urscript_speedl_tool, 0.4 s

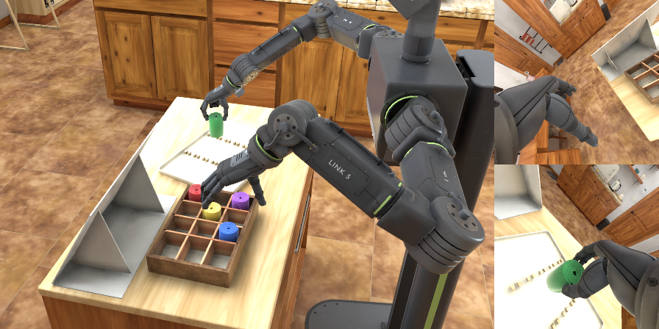R -93 887 1542, 0 100 0, -99 0 12, 44, tips 13 11 105, 20 67 106, 5 67 106, -8 35 51, -18 34 46. L -15 617 771, 0 100 -1, 100 0 -9, 81, tips 13 10 103, 18 -89 104, 3 -90 105, -11 -90 102, -24 -88 86. Base. Camera 1809, 1 57 82, 100 -1 0

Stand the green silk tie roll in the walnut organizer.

speedl(in_tool([0.274, 0.023, 0.003, 0.00, -0.01, -0.17]), a=5) # right
rq_move(163) # right
set_thumb([0.000, -0.007, -0.001]) # right
set_index([0.000, 0.000, 0.000]) # right
set_middle([0.000, 0.002, 0.000]) # right
set_ring([0.000, 0.002, -0.006]) # right
set_little([0.002, 0.001, -0.002]) # right
speedl(in_tool([-0.001, 0.000, 0.001, 0.00, 0.00, 0.00]), a=5) # left
rq_move(0) # left
set_thumb([0.000, 0.000, 0.000]) # left
set_index([0.000, 0.000, 0.000]) # left
set_middle([0.000, 0.000, 0.000]) # left
set_ring([0.000, 0.000, 0.000]) # left
set_little([0.000, 0.000, 0.000]) # left
set_base([0.000, 0.000, 0.000])
